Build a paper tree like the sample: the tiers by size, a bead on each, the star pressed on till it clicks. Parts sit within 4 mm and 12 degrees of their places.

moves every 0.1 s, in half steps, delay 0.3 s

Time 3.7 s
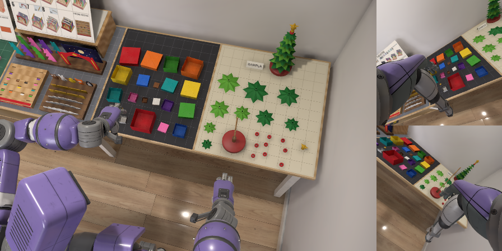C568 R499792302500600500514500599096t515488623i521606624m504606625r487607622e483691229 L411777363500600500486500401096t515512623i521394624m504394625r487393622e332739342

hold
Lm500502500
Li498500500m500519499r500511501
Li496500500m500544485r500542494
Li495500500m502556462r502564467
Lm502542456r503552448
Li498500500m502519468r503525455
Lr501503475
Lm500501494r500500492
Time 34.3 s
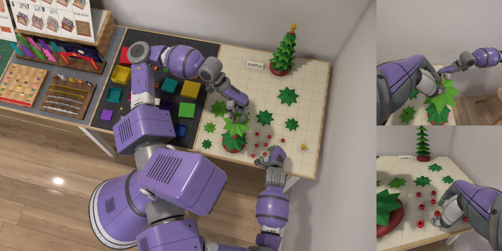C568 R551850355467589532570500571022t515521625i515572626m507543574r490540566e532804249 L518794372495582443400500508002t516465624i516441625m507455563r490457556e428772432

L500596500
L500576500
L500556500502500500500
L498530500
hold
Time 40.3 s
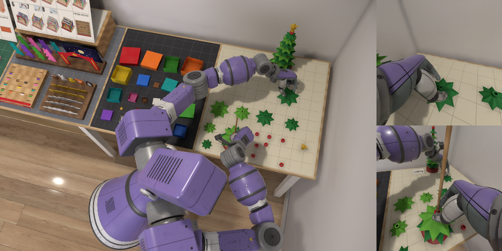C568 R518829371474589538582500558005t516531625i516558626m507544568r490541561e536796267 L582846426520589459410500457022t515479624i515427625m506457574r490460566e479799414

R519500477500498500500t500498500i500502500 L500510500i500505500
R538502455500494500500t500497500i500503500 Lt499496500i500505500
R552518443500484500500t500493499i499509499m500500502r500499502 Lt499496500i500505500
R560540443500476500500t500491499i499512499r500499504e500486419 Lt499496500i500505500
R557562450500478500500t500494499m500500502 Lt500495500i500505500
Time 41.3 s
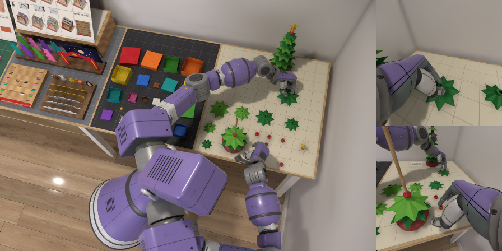C568 R534841356468589533571500571023t515520624i515573626m507544571r490540565e536795247 L583850427520589459410500457003t515467625i515440626m506457574r490460566e481801412

Rm499500502 L466424474500504500500m500500497r500500497
L456418464500510502500t501488497m500500497r500500497e444470541
R500500500 L453416461500514502500m500500497e450466538
L452418459498516500500m500500497r500500497e458470529
L452420459498518500500e463472524
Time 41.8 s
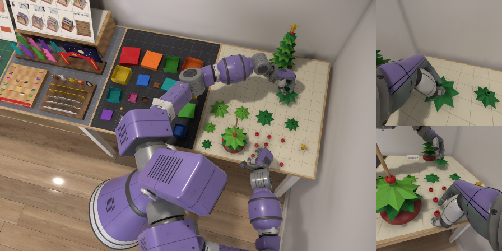C568 R538850354468589532571500571022t515521625i515573626m507544573r490540566e534799246 L580841424520589459410500457002t515466624i516442625m506456572r490460563e474798418

L448416458498520500500i502511496m500500497r500499497
L447418456498522500500
L449420455500522500500
L449420455500522500500m500500497r500499498
R500500500500498500500 L447420456498522500500
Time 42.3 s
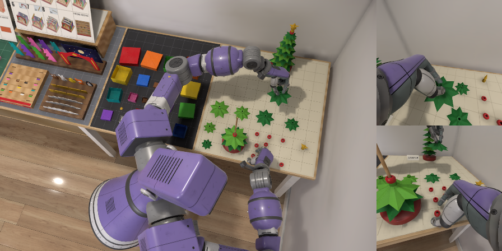C568 R538850354468589532571500571022t515521625i515573626m506543574r490540566e534799246 L565817412513589457404500471002t515466624i516442625m506456567r490459559e462790426

L447420454498522500500
L447422454498522500500t502488496m500499499r500499499
L444426452498520500500
L442428451498520500500e491474504
L439430447500518500500e491472504
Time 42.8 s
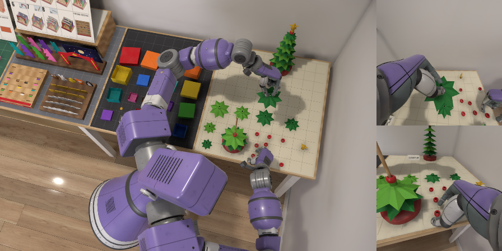C568 R538850354467589532570500571022t515521625i515573626m506543574r490540566e534798246 L550796399505589455400500490002t515466624i517442625m506456564r490458556e456783429

L437438448500514500500e489474505
L431456441e479478505
L428476438498504500500
L431496439
L444512450
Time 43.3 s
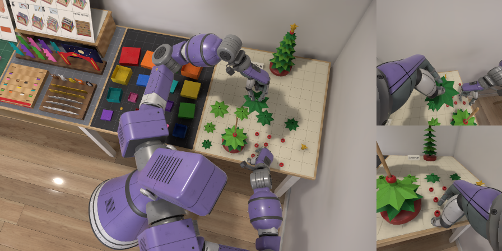C568 R538850354467589532570500571022t515521625i515573626m506543574r490540566e534798246 L534777386498589455400501506002t515465624i517442625m506455563r490457555e452776431

L467510469
L489504490
hold
hold
hold
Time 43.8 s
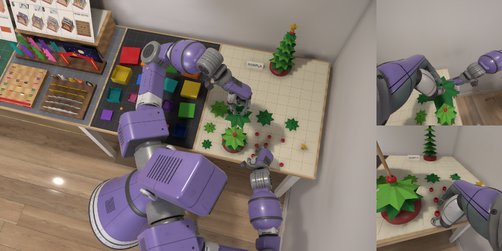C568 R538850354467589532570500571022t515521625i515573626m506543574r490540566e534798246 L518776372497589455400501508002t515465624i517442625m506455563r490457555e443773432

hold
L500516500
L500534500
L500536500t503489496i501511496
L498532500
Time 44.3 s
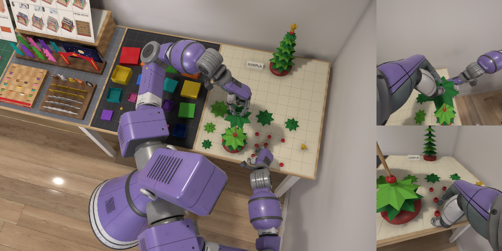C568 R538850354467589532570500571022t515521625i515573626m506543574r490540566e534798246 L518776372497589455400500508002t515465624i517442625m506455563r490457555e442773432

L500542500
L500560502
L500578500
L500592500
L500600500t500490497i501508497
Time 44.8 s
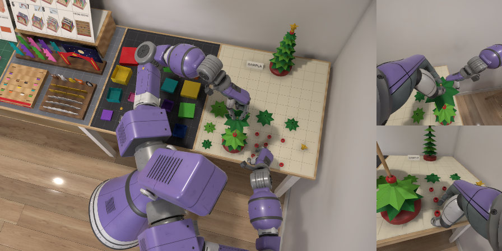C568 R538850354467589532570500571022t515521625i515573626m506543574r490540566e534798246 L518787372497589455400500508002t516466624i516442625m506455563r490457555e437774432

L500600500t500491498i501507498
L500596500t500490497i501509497
L500586500t501489497i502510497
L500568500t501488497
L500548500
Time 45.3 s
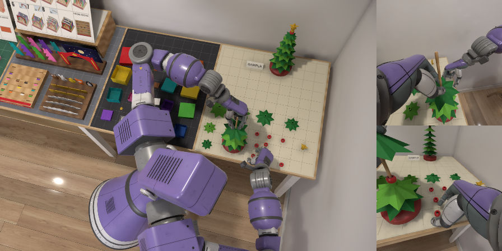C568 R538850354467589532570500571022t515521625i515573626m506543574r490540566e534798246 L518813372496589454400500508003t516466624i516442625m506455563r490457555e430774432

L500526500i501511496
hold
hold
Lt501491497i502509497
Lt501494498i501506498r500500501
